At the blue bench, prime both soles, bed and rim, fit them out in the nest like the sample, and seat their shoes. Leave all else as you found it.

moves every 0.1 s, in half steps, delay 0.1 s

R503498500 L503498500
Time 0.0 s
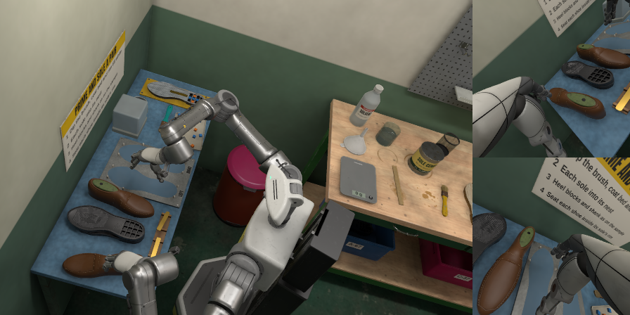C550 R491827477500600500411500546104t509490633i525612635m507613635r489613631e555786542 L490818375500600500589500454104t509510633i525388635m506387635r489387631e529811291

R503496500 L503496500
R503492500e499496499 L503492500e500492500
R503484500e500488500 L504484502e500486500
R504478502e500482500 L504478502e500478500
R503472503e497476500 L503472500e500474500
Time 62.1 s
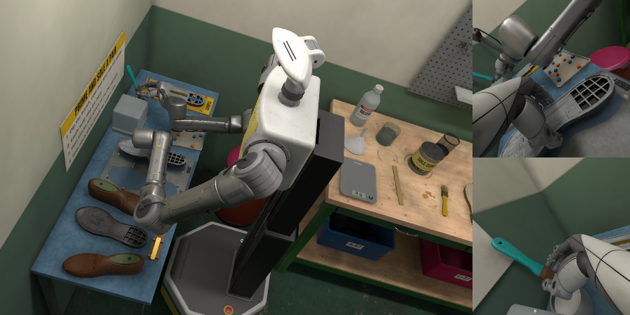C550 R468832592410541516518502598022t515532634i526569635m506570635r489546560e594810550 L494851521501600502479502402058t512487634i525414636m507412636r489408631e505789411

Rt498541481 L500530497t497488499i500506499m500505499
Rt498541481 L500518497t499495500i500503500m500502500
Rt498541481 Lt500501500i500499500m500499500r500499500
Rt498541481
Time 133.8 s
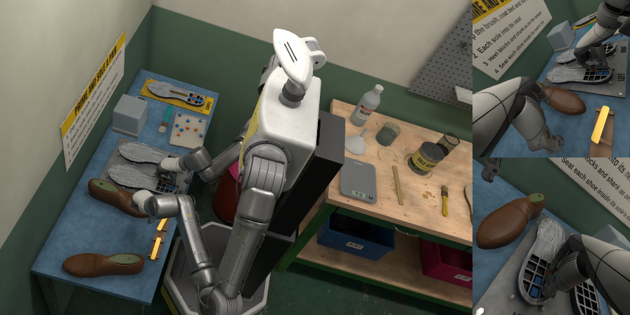C550 R509854490500600500405500530000t518538623i519562624m507548572r489545564e597812543 L494833440500600500564500423045t512491632i516407634m507453580r489457571e558790348

Rt500498500i500502500
Rt500497500i500504500m500500502r500499503
Rt500498500r500499505
Rm500500506r500499505
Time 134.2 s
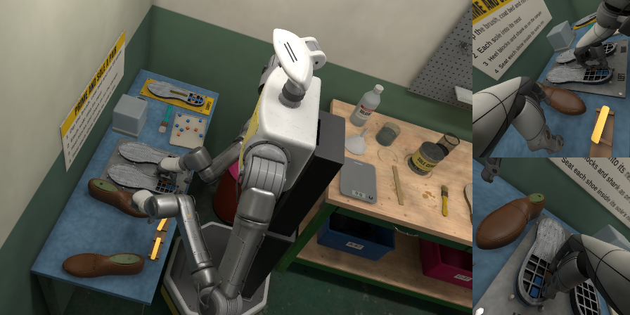C550 R509854490500600500405500530005t517536623i519565624m507548573r489544567e597812543 L494833440500600500564500423045t512491632i516407634m507453580r489457571e558790348

R503490503m500500506
R503472503m500499505r500500502e493498504
R506468524500504500500m500500502e502496514
R512478563500514500500m500500501e522492529
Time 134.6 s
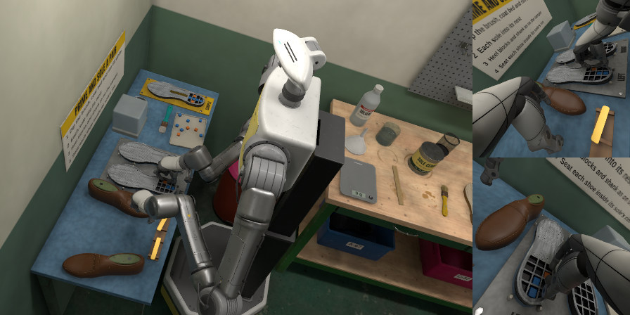C550 R510850492500600500405500531005t517536623i519566624m507547579r489543571e597811544 L494833440500600500564500423045t512491632i516407634m507453580r489457571e558790348

R518488593500520500500e537488542
R519492603500520500500e541486547
R519494603501522501500e540484545
R519494603501522501500e538480544
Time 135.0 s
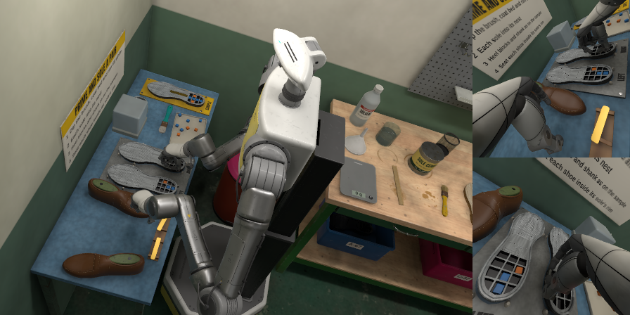C550 R513848513500600499411500546005t517536623i519566624m507547580r489543571e606808554 L494833440500600500564500423045t512491632i516407634m507453580r489457571e558790348

R519496603501522499500e538478541
R518500601501522499500e537478539
R519506600501522501500e536476538
R519510603501522501500e534476536
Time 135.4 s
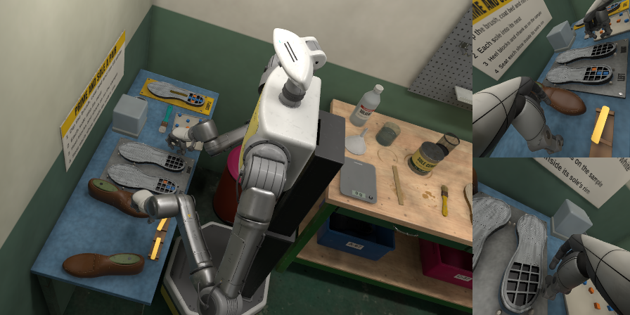C550 R517848532500600499418500558005t517536623i519566624m507547580r489543571e615803563 L494833440500600500564500423045t512491632i516407634m507453580r489457571e558790348

R519512603503522500500e531476534
R519514600503522500500e529476531
R519514600500522500500e527476529
R519514600500522500500e525476526
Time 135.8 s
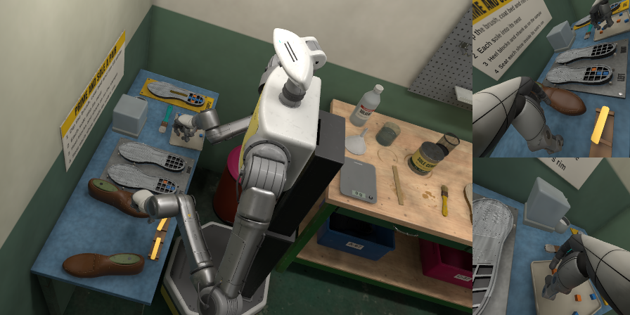C550 R521851557500600499431501572005t517536623i519566624m507547580r489543571e622797571 L494833440500600500564500423045t512491632i516407634m507453580r489457571e558790348

R514510577501516501500e516482520
R509504536503508500500
R503498506
hold
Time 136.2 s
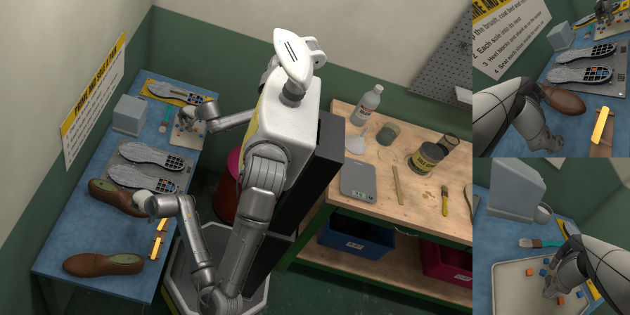C550 R523853567500600500436500577005t517536623i519566624m507547580r489543571e624795573 L494833440500600500564500423045t512491632i516407634m507453580r489457571e558790348

hold
hold
hold
R501500499
hold
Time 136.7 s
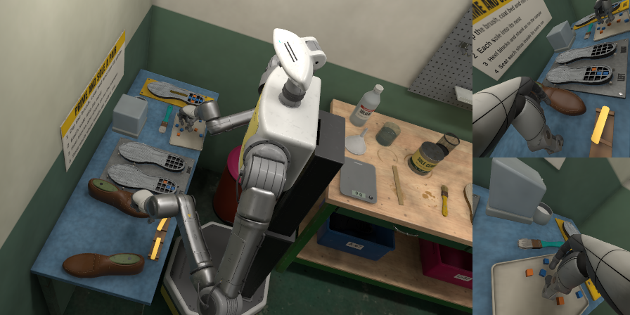C550 R523853567500600500436500577005t517536623i519566624m507547580r489543571e624795573 L494833440500600500564500423045t512491632i516407634m507453580r489457571e558790348

hold
R501498499
hold
R500500500
R493512501500496500500
R484522504500494500500
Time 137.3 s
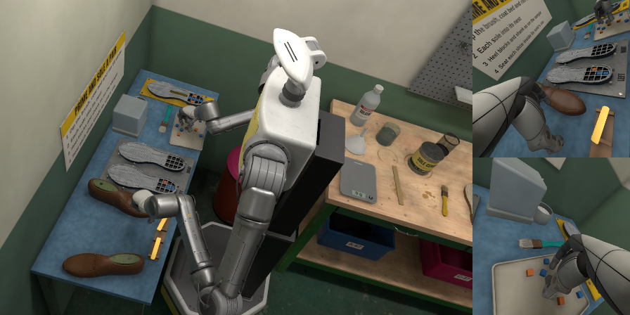C550 R521855567500600500435500576005t517536623i519566624m507547580r489543571e623795573 L494833440500600500564500423045t512491632i516407634m507453580r489457571e558790348

R490524504
R499518501
R503510500
hold
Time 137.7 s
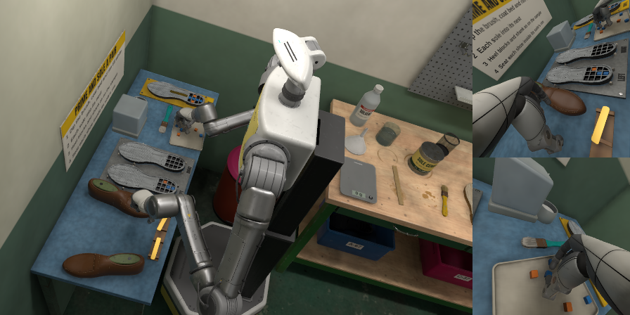C550 R520858568500600500434500575005t517536623i519566624m507547580r489543571e622796573 L494833440500600500564500423045t512491632i516407634m507453580r489457571e558790348

hold
R501498499t501502500i500497500
Rt501506500i500494500
hold
Rt501506500i501494500
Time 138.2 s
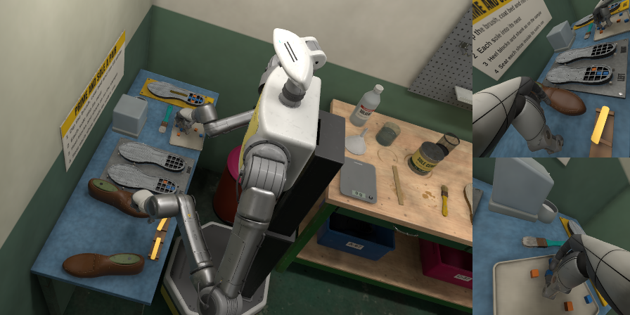C550 R520858568500600500434500575000t518539623i519562625m507547580r489543571e622796573 L494833440500600500564500423045t512491632i516407634m507453580r489457571e558790348

Rt500502499i500497498
Rt500504498i501495497m500500497r500500498
R503498500r500500497
R503480500m500500496r500500497
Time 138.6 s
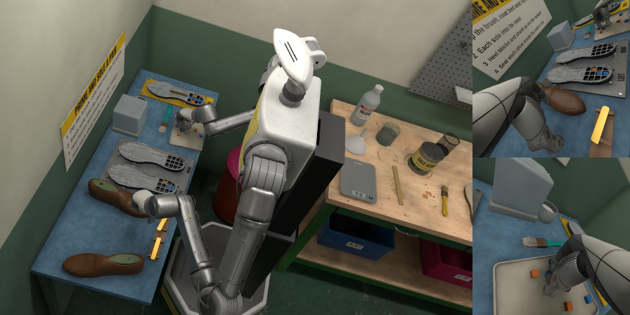C550 R520858567500600500434500575000t518539623i519562624m507547577r489544569e622796573 L494833440500600500564500423045t512491632i516407634m507453580r489457571e558790348

R500462494500498500500m500500497r500500497
R496464463499492499500m500500497r500500497e489502502
R490474430497488497500m500500497e475514491
R486482412497484494500m500500497r500501498e467522479
